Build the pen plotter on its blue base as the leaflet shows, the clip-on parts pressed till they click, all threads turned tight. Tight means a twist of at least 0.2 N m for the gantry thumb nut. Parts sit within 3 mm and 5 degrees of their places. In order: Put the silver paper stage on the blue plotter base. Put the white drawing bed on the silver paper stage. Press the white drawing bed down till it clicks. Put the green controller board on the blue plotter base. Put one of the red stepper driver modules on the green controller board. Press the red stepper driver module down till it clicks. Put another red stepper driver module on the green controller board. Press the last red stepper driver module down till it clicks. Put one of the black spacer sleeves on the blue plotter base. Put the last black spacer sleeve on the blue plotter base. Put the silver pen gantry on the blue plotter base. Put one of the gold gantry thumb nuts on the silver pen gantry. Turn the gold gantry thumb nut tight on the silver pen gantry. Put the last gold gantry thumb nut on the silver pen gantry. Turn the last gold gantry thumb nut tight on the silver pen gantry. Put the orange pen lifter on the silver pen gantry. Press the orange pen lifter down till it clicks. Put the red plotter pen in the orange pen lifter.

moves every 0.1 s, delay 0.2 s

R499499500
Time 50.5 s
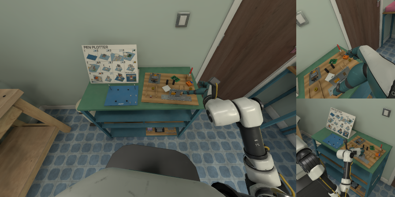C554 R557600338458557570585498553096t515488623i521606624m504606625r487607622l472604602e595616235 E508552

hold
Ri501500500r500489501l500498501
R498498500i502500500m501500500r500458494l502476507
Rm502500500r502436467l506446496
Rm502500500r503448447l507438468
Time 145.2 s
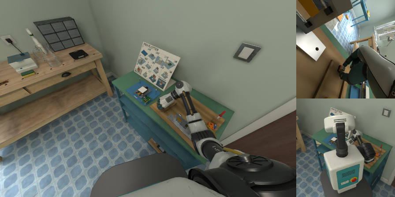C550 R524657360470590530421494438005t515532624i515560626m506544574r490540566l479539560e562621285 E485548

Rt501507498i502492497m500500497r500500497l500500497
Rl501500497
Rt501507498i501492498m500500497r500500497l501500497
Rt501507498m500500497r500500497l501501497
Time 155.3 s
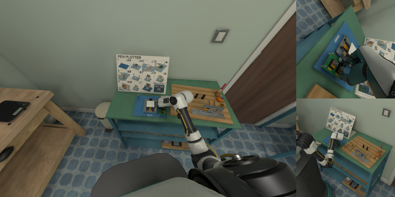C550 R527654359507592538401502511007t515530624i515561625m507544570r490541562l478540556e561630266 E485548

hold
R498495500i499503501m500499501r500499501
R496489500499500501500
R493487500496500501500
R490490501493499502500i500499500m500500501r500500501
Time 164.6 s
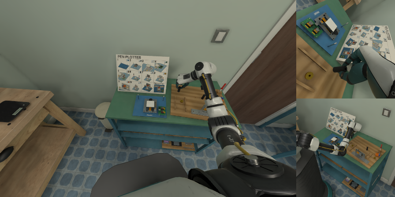C550 R555631386503595531400500509005t515532624i516559626m507544565r490541558l479541553e578605295 E485548

R444498496500488501500
R443498496500487500500
R443498496500487500500
R443498497500488501500
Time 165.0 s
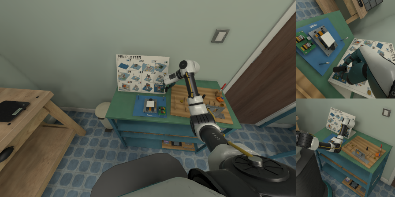C550 R531630385496595531400499490005t515532624i516559626m507544565r490541558l479541553e561609301 E485548

R443498497501488501500
R444498496501488500500
R444498496501488500500
R446498497502489501500
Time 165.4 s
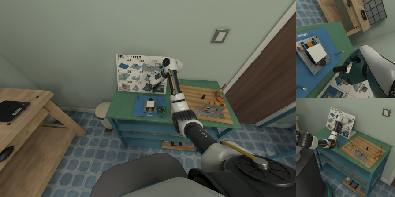C550 R507630384490595530404499472005t515532624i516559626m507544565r490541558l479541553e541609305 E485548

R450499497502489501500
R463503497501492500500
R479506498501496500500
R491504498t502508498m500501500r500501500
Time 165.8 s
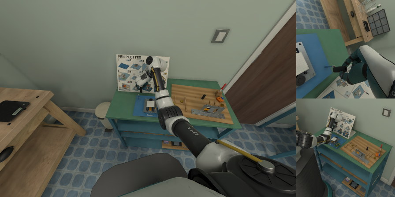C550 R485631384485594530410499457005t515532624i516559626m507544565r490541558l479541553e524603307 E485548

hold
hold
R499500499
R499502500
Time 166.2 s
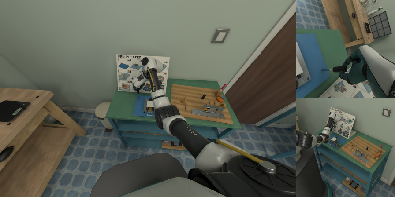C550 R482633383484594530411499455005t515532625i516559626m507545565r490542558l479541553e520602307 E485548

R499504500
R499506499
R499508499
R499508499
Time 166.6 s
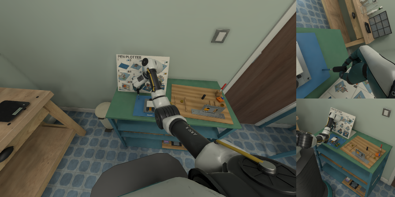C550 R482635384484594530411499455005t516532625i516559626m507545565r490542558l479541553e520602307 E485548

R500504499
hold
hold
hold
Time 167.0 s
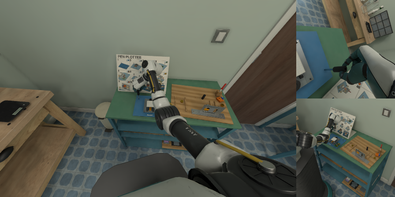C550 R482638384484594530411499455005t516532625i516559626m507545565r490542558l479541553e520603307 E485548

R499506498
R499514498
R499519499
R500519499
